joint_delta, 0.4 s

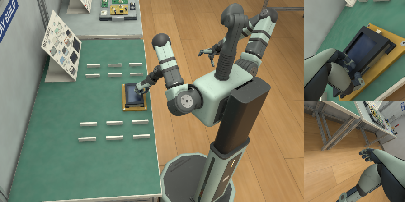R joints 162 44 -9 134 17 18 -36, 418 -325 884, -1 0 -100, 100 -2 -1, 81, tips 13 -28 93, 18 106 93, 3 107 94, -10 107 91. L joints 127 -10 32 114 58 -8 75, 447 164 830, -2 2 -100, -49 -87 -1, 5, tips 15 -26 90, 15 -49 91, 5 -38 53, -8 -36 47. Torso joints 672. Base. Camera -524 852 2004, 54 -43 -72, -59 -81 4

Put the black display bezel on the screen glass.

Rt500500500i499501500m500500500r500500500 L500502499503499502500495t501494498i501505497m500500500r500500500 B500500500
